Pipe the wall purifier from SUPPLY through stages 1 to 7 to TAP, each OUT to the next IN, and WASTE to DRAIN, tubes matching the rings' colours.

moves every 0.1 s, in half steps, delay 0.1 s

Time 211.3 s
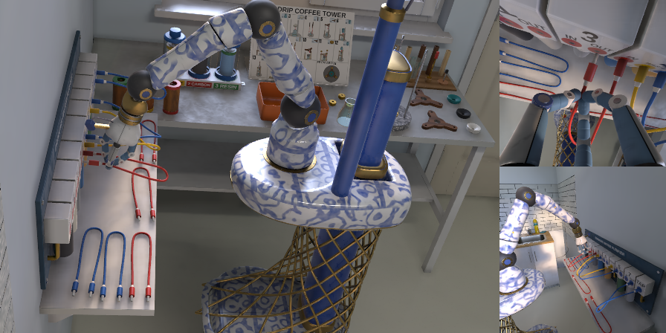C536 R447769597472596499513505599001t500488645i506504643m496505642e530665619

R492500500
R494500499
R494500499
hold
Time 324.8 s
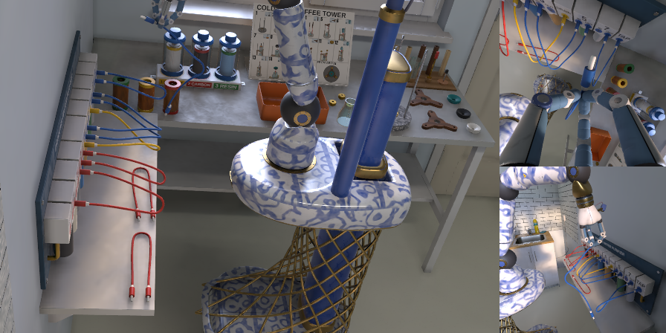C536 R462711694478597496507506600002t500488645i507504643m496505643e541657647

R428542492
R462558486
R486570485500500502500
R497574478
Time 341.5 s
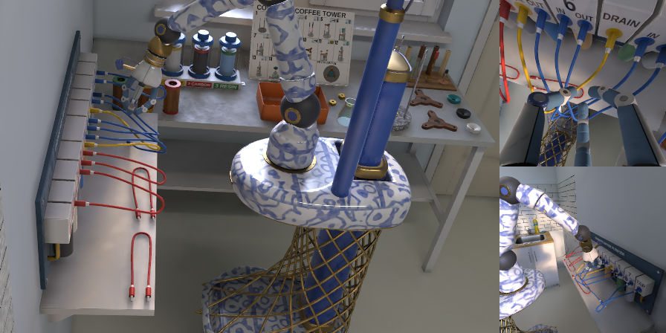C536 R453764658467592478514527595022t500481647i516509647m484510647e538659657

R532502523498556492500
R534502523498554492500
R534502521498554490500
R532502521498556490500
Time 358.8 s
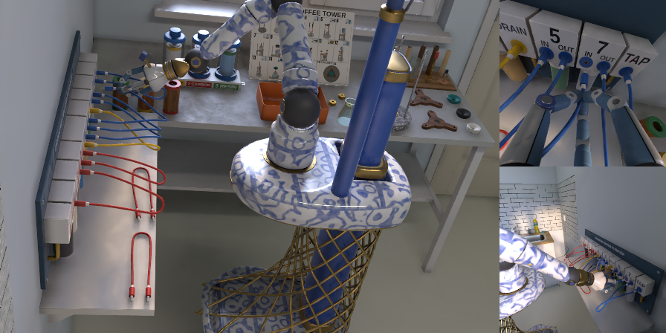C536 R439770694412546491504526597000t500491645i505505645m494503643e553685708

R487500499
R487500499
R489500498
R492498500
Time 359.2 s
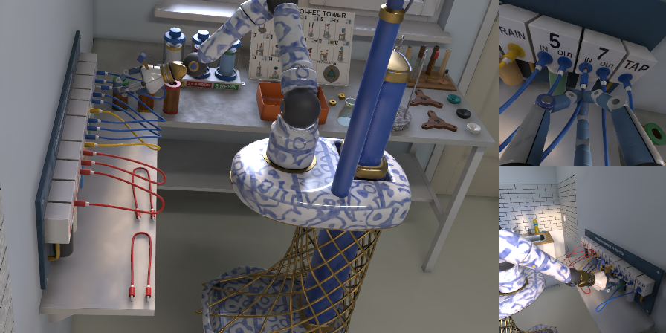C536 R436770693410542492503524597000t500491645i505505645m494503643e550687708

R494498499
R496498499
R498500499
hold
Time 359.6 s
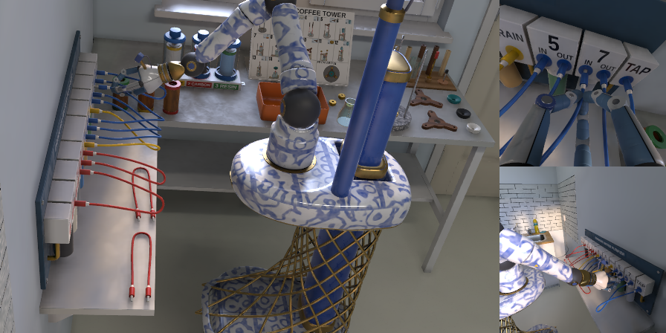C536 R434770693410542492503524597000t500491645i505505645m494503643e549687708

hold
R500500502500498502500t500515491i483488486m516491489
R501500504t500514492i485489488m515491491e503506505
R497500503499498502500t500513493i486490489m514492492e499508506
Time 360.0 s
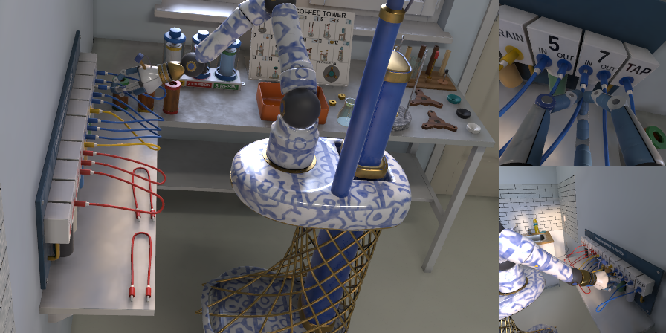C536 R434770693409541492502524597000t500491645i505505645m494503643e549688708

R492500500499498502500m513493492
R489502498t500512494i487490491m512493493
R487502499i488491491
R487502499t500511494
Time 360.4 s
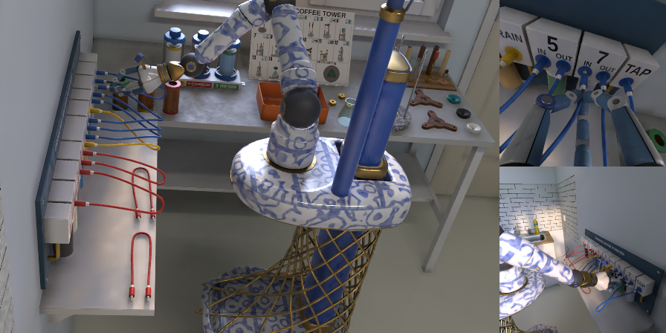C536 R433770693409540491501525597000t500491645i505505645m494503643e549689709

R489500498m511493494
hold
hold
R494500499m511494494
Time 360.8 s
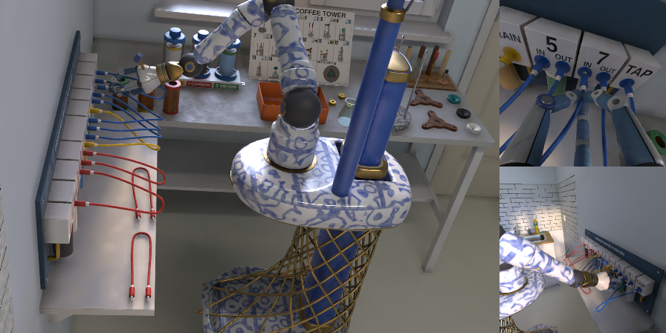C536 R432770693409540491501524597000t500491645i505505645m494503643e548689709

hold
Ri489491491
hold
Rm510494494
R498500500t500505497i495495495m505497497
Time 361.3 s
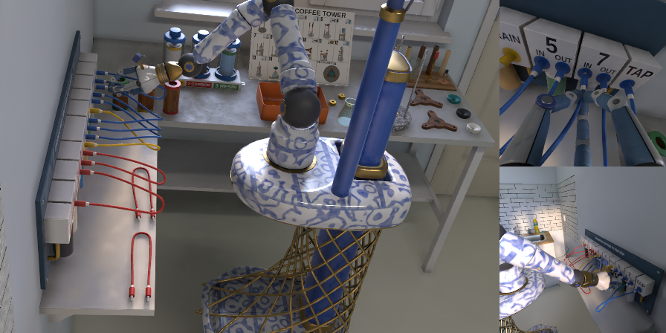C536 R432770693409540491501524597000t500491645i505505645m494504643e548689709

R500500500t500494500i506501500m494503502
R500500500t500487501i514505502m487507504
R500500500502498500500t500487501i515506502m485508503
R498498500512492497500t500490501i513505502m490506502
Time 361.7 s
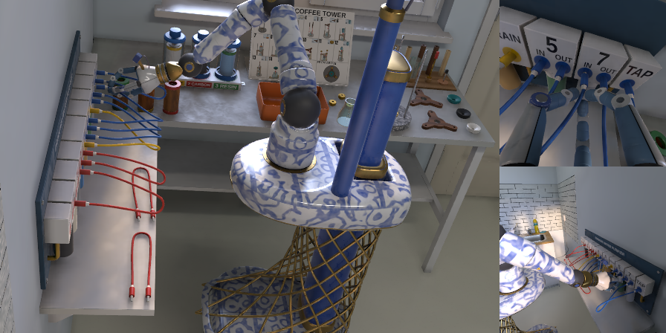C536 R432770693409540491501524597016t500482646i513508645m487507645e548689709

R498498500523486493500t500496501i505503501
R496496499532482488500
R493496497538478487500t500501500i499500500
R493496497540476485500
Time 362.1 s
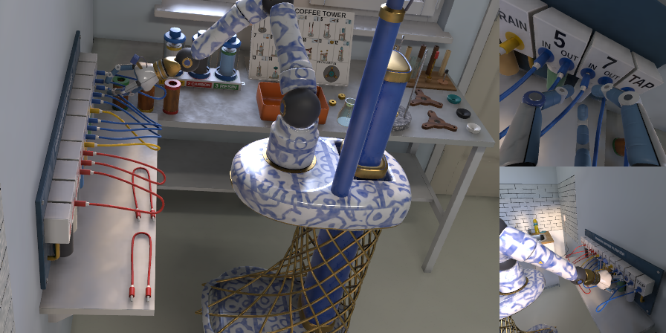C536 R432770693413547489491506599032t500476647i521512647m480512646e547686707

R494496499540476485500
R494494499540476487500
R492494500538476487500
R493496497534478486500
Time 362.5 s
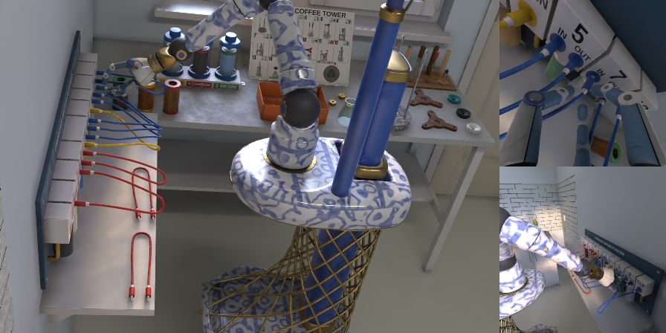C536 R430770693420559489472479594031t500477647i520512647m480512646e544681701

R494496499530482489500
R495496497523486493500
R495498497513490495500m501500500
hold
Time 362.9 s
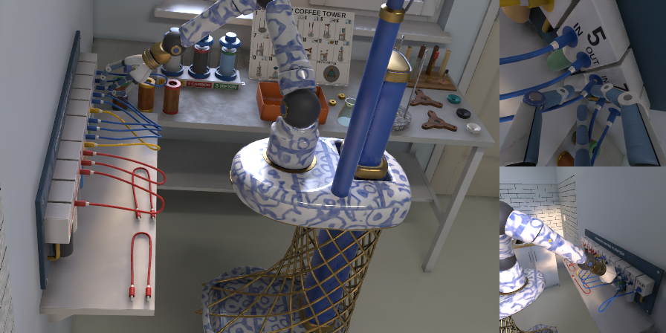C536 R430769692426566492459464584031t500477647i520512647m479511646e542679698

R498500500502500500500m502501500
R500500500
Rm503501500
Rm503501500
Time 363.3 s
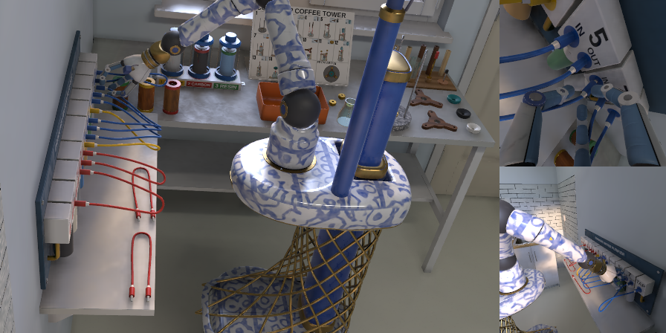C536 R430769692426567493458463583031t500477647i520512647m479511647e541678697

hold
Rm502502500
R498502499500498500500
R495504497m503501500
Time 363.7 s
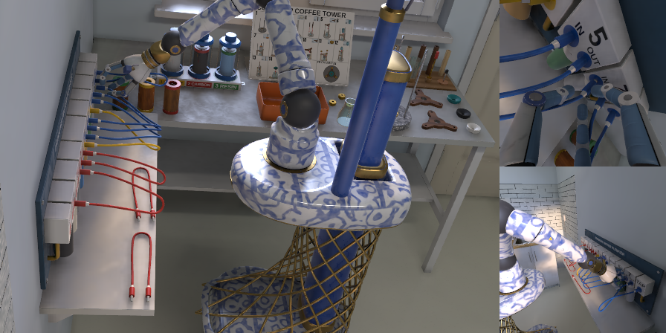C536 R430769692426567493458463583030t500477647i520512647m480511647e541678697

R493504497502498500500t500505500i496497500m505498500
R495502497m505497500
R498500499500498500500t500505500i496497500m505497500
R500502498t500505500i501500500m506498500
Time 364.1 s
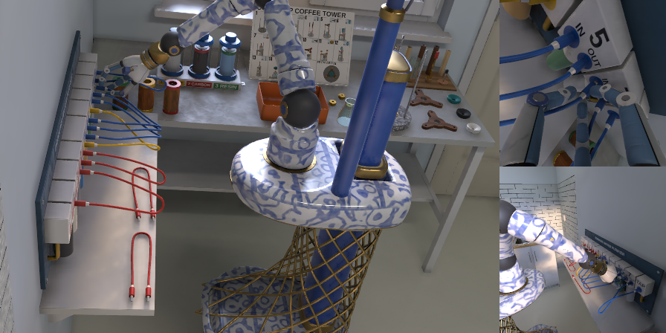C536 R429770692426567492458463583023t500481647i518511647m483509647e540679697

Rt500505500m506498500
Rt500505500m506498500
Rt500505500m506498500
Rt500505500m506497500
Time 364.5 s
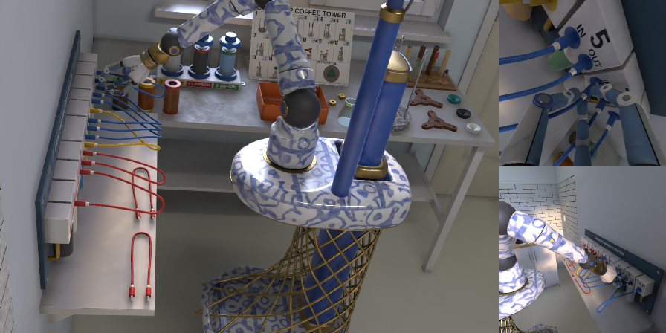C536 R429770692426567492457463582016t500487647i519511647m490506647e541679698

Rt500505500m506497500
Rt500502499i498498499m503498498
Rt500510495i487492495m513492492
Rt500517490i478487488m521487484
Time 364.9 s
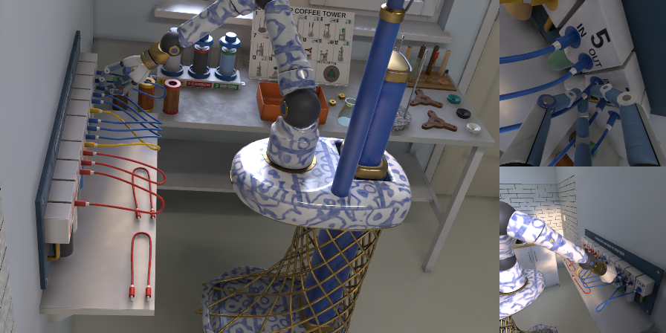C536 R429770692426567492457463582012t500489647i519511647m492505648e541679698

Rt500516492i480488490m520488487
Rt500517491i478487488m521487485
R496506501t500518490i477487487m523486483
R490506500t500519488i475486485m525484480
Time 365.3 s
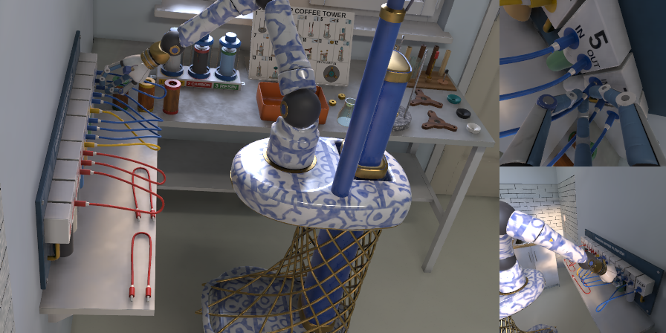C536 R429769692425566492458462582009t500491647i517510646m493505647e541679698

R486506501
R480508501m525485480
R476510502i476487486
R473510500
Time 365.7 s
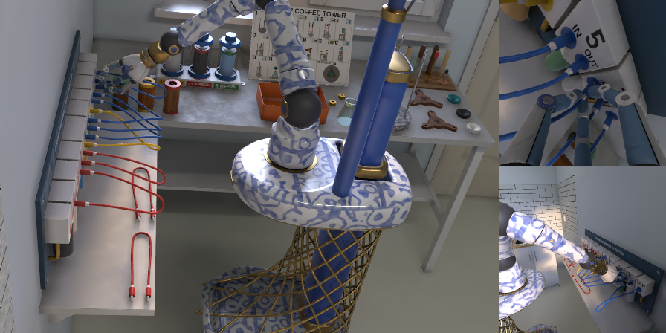C536 R428769692425566492458462582008t500491646i517508645m493504647e540680698

R471510499
R469510497
R470512497
R473510498
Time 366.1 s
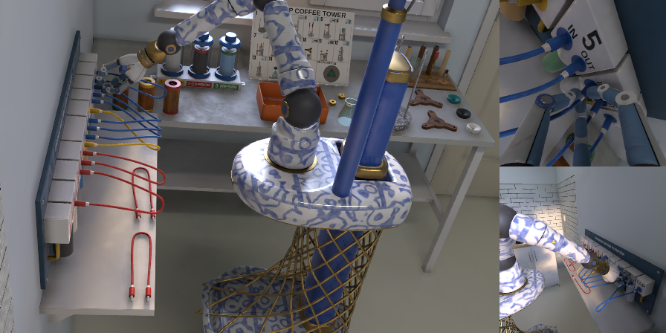C536 R426769692425566492457462582009t500488647i516506643m492501647e539681699

hold
hold
hold
R481510498
R489510498
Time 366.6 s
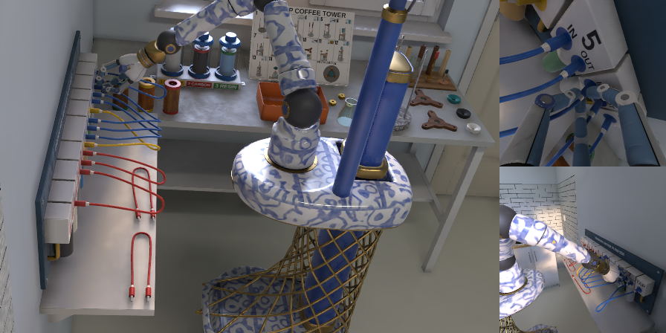C536 R426769692425566492457462582009t500488647i516506643m492500647e539682699

R497508497
R505508497
R505508497
R505506497
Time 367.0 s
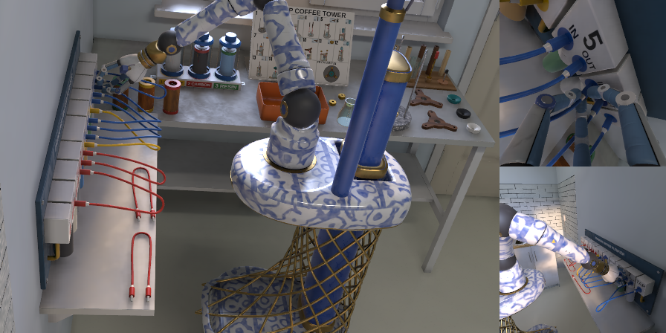C536 R426769692425566491458462582009t500489647i516508644m492502647e540680698

hold
hold
hold
hold
R500500500500500500500
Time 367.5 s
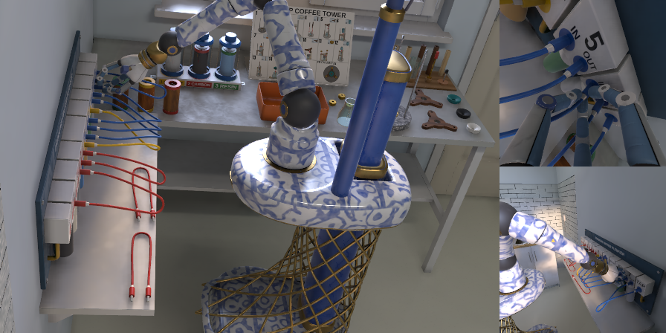C536 R427769692425565492458462582008t500490646i517509645m493503647e540680698

hold
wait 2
Rt500520488
R502502500501500496500t500516490i479489489m521489484
R506506499501500494500t500505496i489495496m507496493
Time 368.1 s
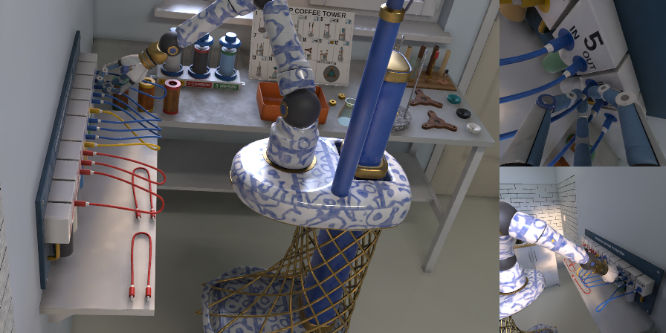C536 R427769692424565492458462582008t500490647i516508645m493503647e540680698

Rt500494500i498500501m494504499
R504508501t500491500i500501501m491506500
R502506501t500491500m490506500
Rm491505501
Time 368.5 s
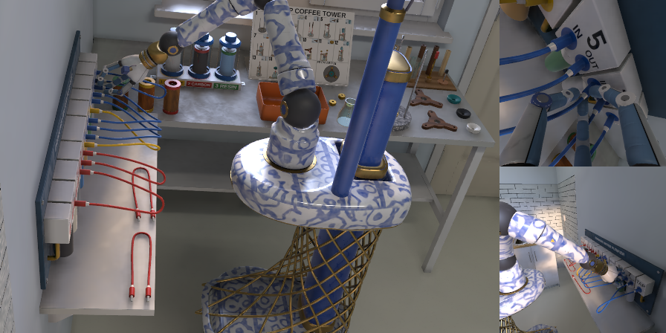C536 R428770692425566492457462582018t500484646i518510647m488507646e540680698

Rt500498500i498499500m492504501
Rt500501500m493503501
R500504502i497498500
R502502501
Rm495502502
R505498503
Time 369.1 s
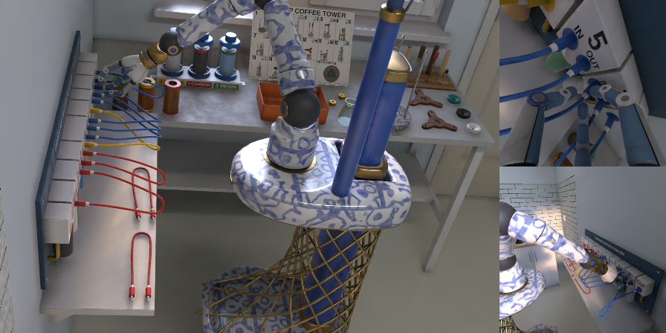C536 R428769692426566492457462582024t500481646i518511647m483510646e540680698

R515484503503502497500i497497499
R525466502509502496500i497497499m497501502
R531464476518502496500i499499499
R530474444521502495500i501501500m501500501
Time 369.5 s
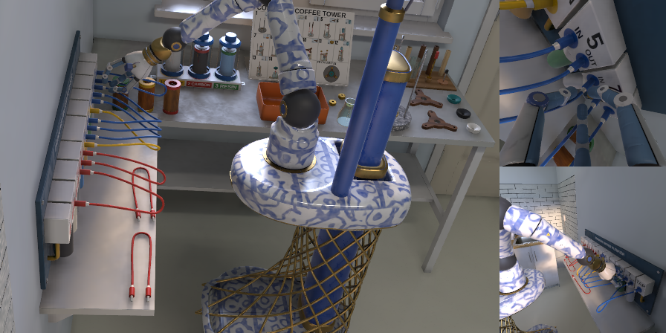C536 R432765692427568496457459581024t500481646i515509647m479511648e543676695

R527478424523502495500m504499499
R524482425521502495500m504498498
R519490430518500496500
R514496429516500496500
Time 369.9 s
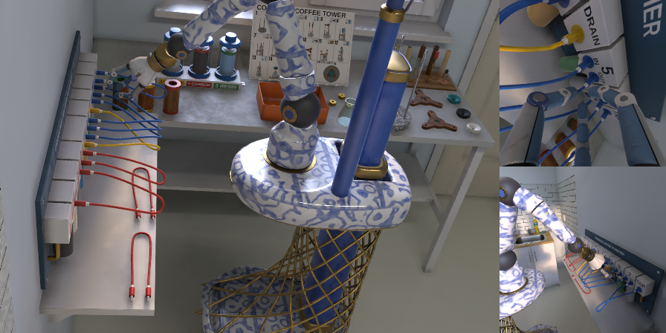C536 R437762677429570507456449574022t500481646i516509647m482510647e538661664

R514498427516500496500
R517496416515496492500
R520498409514492489500
R522500398511488487500
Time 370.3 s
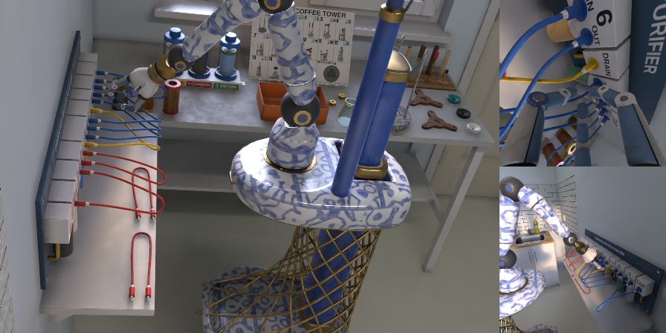C536 R441762661432572513453443567022t500481646i516510647m483510646e538657643

R524500382509482484500
R527498370507478478500
R529498368505476476500
R529500366505476476500
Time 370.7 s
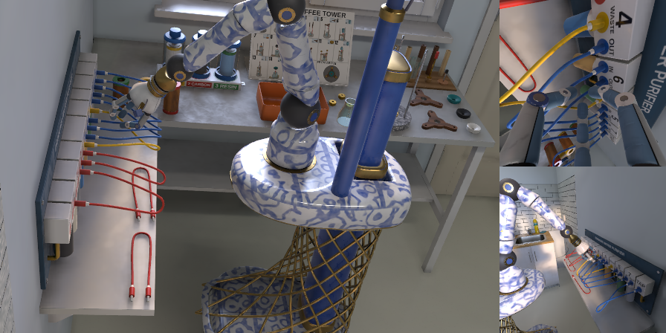C536 R447762636440580509437446556022t500481646i516510647m483510646e544657627

R529500366505474478500
R529498368505474478500
R529498370503476477500
R529500368503476477500
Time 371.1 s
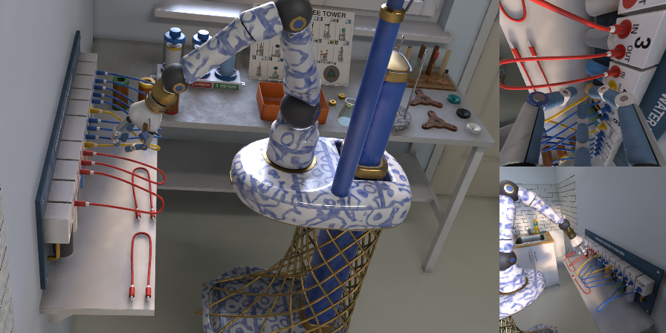C536 R454762608453588503420456541022t500481646i516510647m483510646e548658619

R527500369503474477500
R527498369503474477500
R529498368503474477500
R529498368503474479500
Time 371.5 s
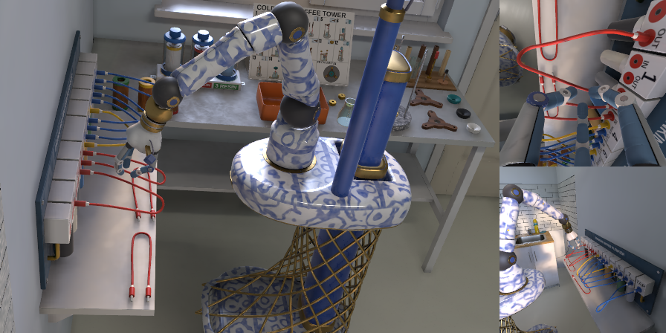C536 R461762580468595499408469524022t500481646i516510647m483510646e546661611

R527500369503474479500
R526506375503476479500
R524516384503478479500
R519536405502480481500
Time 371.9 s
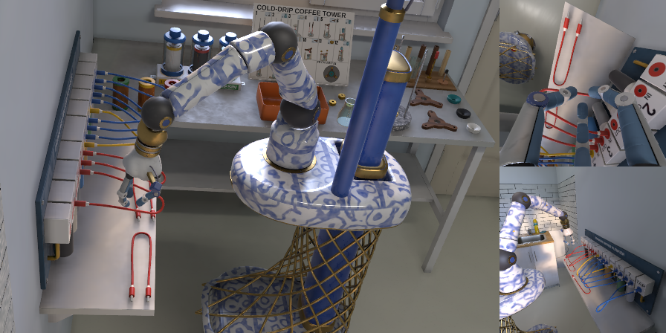C536 R467763552484599498401484506022t500481646i516510647m483509646e540669599

R513564433502482483500
R507592459501484485500
R502616483500486490500
R501622496500490492500
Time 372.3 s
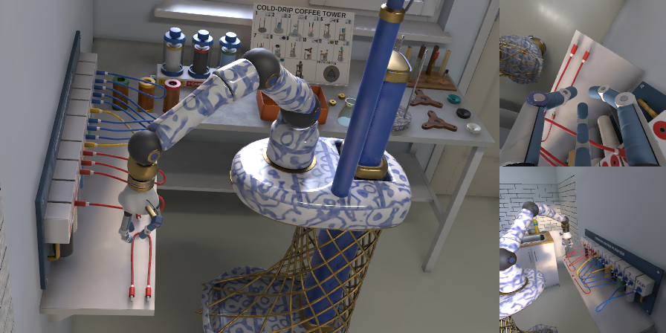C536 R471778539496600500400496493022t500481646i516510647m483510646e531682589

R500608502501492494500
R500582502499494494500e479544480
R500556502499496496500e487532487
R500536500500496498500
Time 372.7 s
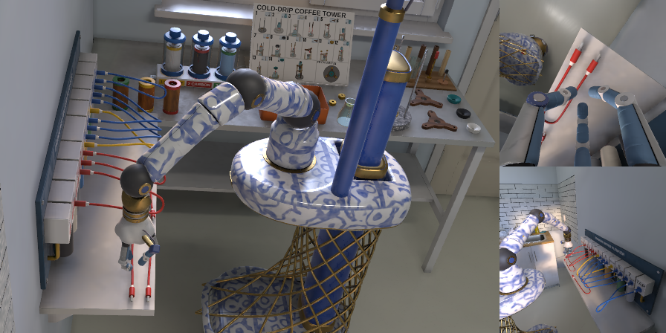C536 R471799539502600500401502487022t500481646i516510647m483510646e525693584

R500520502
hold
R500500500
hold
hold
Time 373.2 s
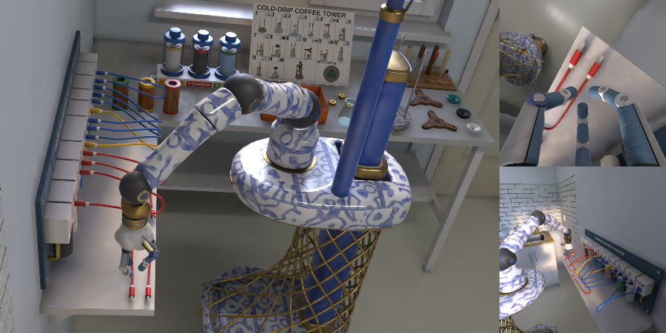C536 R471803539502600500401502486022t500481646i516510647m483509646e523696583

hold
R498508500500502500500
R498520500500504502500
R498526500501504504500
R500528500500504502500
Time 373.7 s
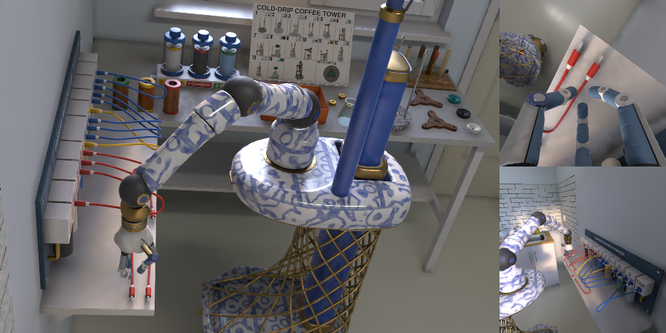C536 R471806539501600500401501488022t500481646i516510647m483510646e523698583

R498528500500504502500
R498526500
R500520500
R500514500t500502500i498499500m502499500
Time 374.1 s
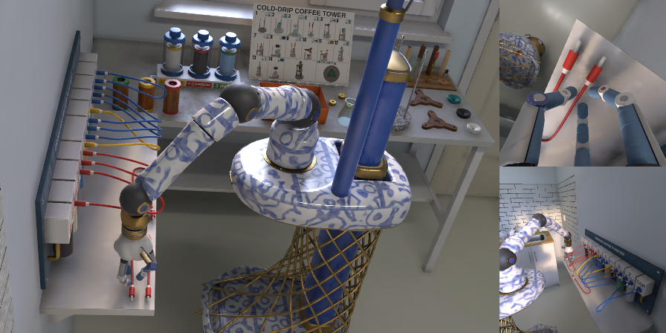C536 R471811539500600501400500490022t500481646i516510647m483509646e522701581

R500514500i497498498m503499499
R500514500t500508497i489494495m510495496
R500508500t500499500i500499500m501500500
Rt500505498i493496497m507496497
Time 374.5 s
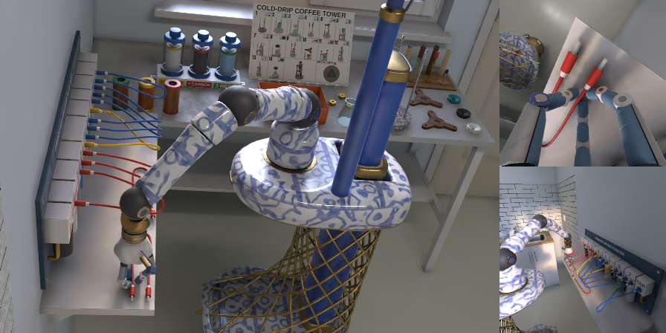C536 R471814539500600501401500490011t500486645i511506644m488507644e522703580

Rt500510495i487492492m513492492
Rt500516492i480489487m519489487
R500502502
hold
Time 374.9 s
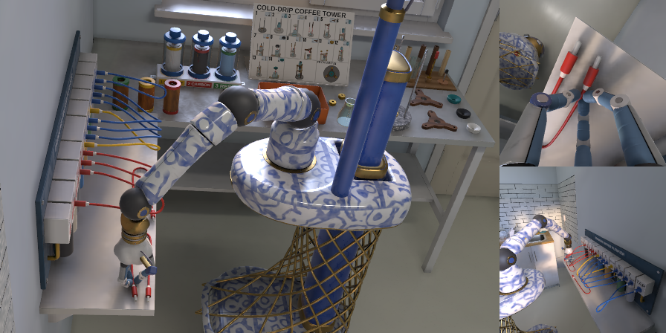C536 R471814539500600501401500490003t500488644i507505643m495505642e522703580

Rt500514493i484490489m512490491
Rt500515492
hold
hold
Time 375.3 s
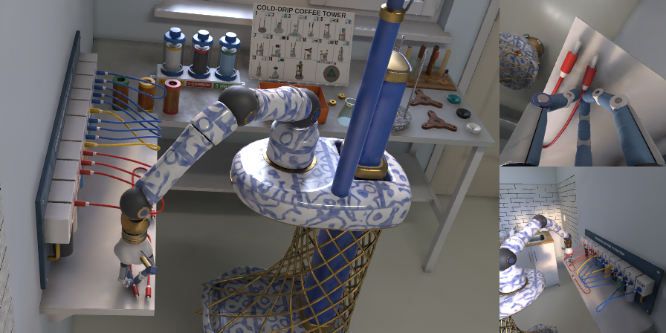C536 R471814539500600500400500490002t500488644i507505643m496506642e522703580

R500476498500504500500
R501446494500506500500
R501406487500508500500
R502378483500512500500m513489490
